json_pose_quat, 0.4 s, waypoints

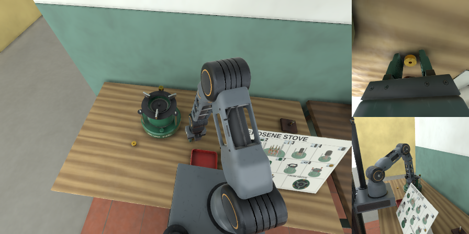R 385 138 13, 0 0 -100, 40 -92 0, 40. Base. Head 9 58. Camera 8 177 820, 52 8 -85, 16 -99 0
{"arm": {"position": [0.385, 0.138, 0.013], "rotation": [0.000, 0.979, 0.204, -0.002], "gripper": 0.040}, "base": [0.000, 0.000, 0.000], "head": [0.160, 1.019]}

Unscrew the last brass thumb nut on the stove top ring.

{"arm": {"position": [0.408, 0.146, 0.125], "rotation": [0.004, 1.000, -0.016, -0.002], "gripper": 0.043}}
